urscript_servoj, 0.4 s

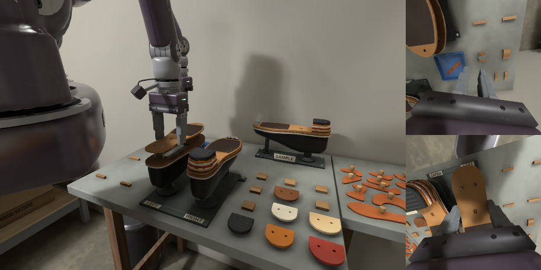R joints -44 27 32 97 1 25 15, 326 69 164, -1 0 -100, -47 88 1, 65. L joints 12 42 4 104 0 30 1, 462 276 188, -1 0 -100, -23 97 0, 24. Torso joints 803. Base. Camera 107 -452 359, 50 80 -32, 85 -53 -1
servoj([-0.7657, 0.4692, 0.5567, 1.6858, 0.0166, 0.4356, 0.2585]) # right
rq_move(80) # right
servoj([0.2127, 0.7316, 0.0703, 1.8127, 0.0017, 0.5310, 0.0217]) # left
rq_move(191) # left
set_torso([0.803])
set_base([0.000, 0.000, 0.0000])

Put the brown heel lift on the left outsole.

servoj([-0.7657, 0.4885, 0.5648, 1.6752, 0.0173, 0.4176, 0.2581]) # right
rq_move(106) # right
